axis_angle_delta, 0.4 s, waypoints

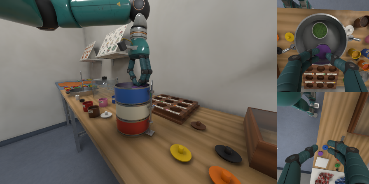R 290 -296 283, 0 0 -100, 97 24 -1, 24, tips 0 -21 145, 12 20 146, -12 20 147. L 421 326 181, -1 1 -100, 2 100 1, 16, tips 0 16 144, 12 -16 146, -12 -17 146. Base. Head 46 14. Camera 173 67 230, 68 70 -25, 72 -70 0

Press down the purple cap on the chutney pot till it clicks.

right position: 0.0 0.0 -0.1; rotation: -0.73 -0.67 -0.11 0.3; gripper: 2.3; thumb: 0.0 0.0 0.1; index: 0.0 0.1 0.1; middle: 0.0 0.0 0.0
left position: 0.0 0.0 -1.0; rotation: -0.69 -0.72 -0.01 0.5; gripper: 1.5; thumb: 0.0 0.1 0.1; index: 0.0 0.0 0.1; middle: 0.0 0.0 0.1
base: 0.0 0.0 0.0
head: -1.0 0.0
